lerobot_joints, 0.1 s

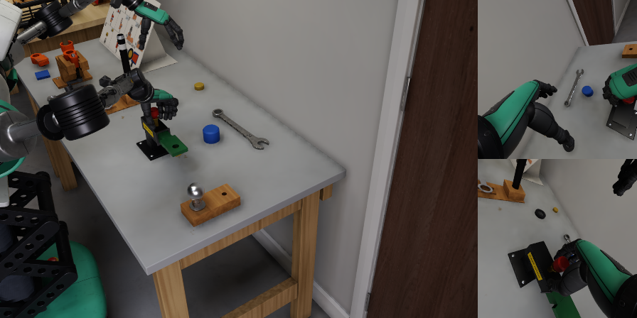R joints -42 142 58 115 84 -37 36, 528 -24 131, 3 0 -100, 71 71 2, 41, tips 15 19 125, 21 75 125, 4 75 125, -12 76 122, -28 77 109. L joints 112 42 -66 95 79 -84 27, 601 115 302, 0 0 -100, -90 43 0, 96, tips 15 12 123, 21 -106 124, 4 -106 125, -13 -107 122, -28 -104 102. Torso joints 129. Base. Camera 286 -1305 946, 29 74 -61, 92 -39 -4
{"right_j1.pos": -42.2, "right_j2.pos": 141.6, "right_j3.pos": 57.9, "right_j4.pos": 114.9, "right_j5.pos": 84.1, "right_j6.pos": -36.9, "right_j7.pos": 36.2, "right_grip.pos": 43, "right_thumb_x.pos": 15.2, "right_thumb_y.pos": 18.8, "right_thumb_z.pos": 124.5, "right_index_x.pos": 20.9, "right_index_y.pos": 75.5, "right_index_z.pos": 125.4, "right_middle_x.pos": 3.7, "right_middle_y.pos": 75.1, "right_middle_z.pos": 125.3, "right_ring_x.pos": -12.3, "right_ring_y.pos": 75.7, "right_ring_z.pos": 122.0, "right_little_x.pos": -27.7, "right_little_y.pos": 77.1, "right_little_z.pos": 109.1, "left_j1.pos": 111.5, "left_j2.pos": 41.9, "left_j3.pos": -65.7, "left_j4.pos": 94.8, "left_j5.pos": 79.3, "left_j6.pos": -84.1, "left_j7.pos": 26.6, "left_grip.pos": 100, "left_thumb_x.pos": 15.1, "left_thumb_y.pos": 12.0, "left_thumb_z.pos": 123.1, "left_index_x.pos": 21.1, "left_index_y.pos": -105.7, "left_index_z.pos": 124.2, "left_middle_x.pos": 4.0, "left_middle_y.pos": -106.2, "left_middle_z.pos": 125.3, "left_ring_x.pos": -12.5, "left_ring_y.pos": -106.9, "left_ring_z.pos": 121.6, "left_little_x.pos": -28.1, "left_little_y.pos": -104.4, "left_little_z.pos": 102.2, "t1.pos": 129.4, "forward.pos": 0.0, "left.pos": 0.0, "turn_left.pos": 0.0}

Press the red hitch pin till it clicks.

{"right_j1.pos": -42.4, "right_j2.pos": 142.1, "right_j3.pos": 58.4, "right_j4.pos": 114.3, "right_j5.pos": 86.2, "right_j6.pos": -37.4, "right_j7.pos": 35.2, "right_grip.pos": 44, "right_thumb_x.pos": 15.4, "right_thumb_y.pos": 18.6, "right_thumb_z.pos": 124.5, "right_index_x.pos": 20.8, "right_index_y.pos": 75.1, "right_index_z.pos": 125.7, "right_middle_x.pos": 3.7, "right_middle_y.pos": 75.1, "right_middle_z.pos": 125.5, "right_ring_x.pos": -12.2, "right_ring_y.pos": 75.1, "right_ring_z.pos": 121.9, "right_little_x.pos": -27.8, "right_little_y.pos": 76.9, "right_little_z.pos": 109.1, "left_j1.pos": 111.5, "left_j2.pos": 41.9, "left_j3.pos": -65.7, "left_j4.pos": 94.8, "left_j5.pos": 79.3, "left_j6.pos": -84.1, "left_j7.pos": 26.6, "left_grip.pos": 100, "left_thumb_x.pos": 15.1, "left_thumb_y.pos": 12.0, "left_thumb_z.pos": 123.1, "left_index_x.pos": 21.1, "left_index_y.pos": -105.7, "left_index_z.pos": 124.2, "left_middle_x.pos": 4.0, "left_middle_y.pos": -106.2, "left_middle_z.pos": 125.3, "left_ring_x.pos": -12.5, "left_ring_y.pos": -106.9, "left_ring_z.pos": 121.6, "left_little_x.pos": -28.1, "left_little_y.pos": -104.4, "left_little_z.pos": 102.2, "t1.pos": 129.4, "forward.pos": 0.1, "left.pos": 0.0, "turn_left.pos": 0.0}
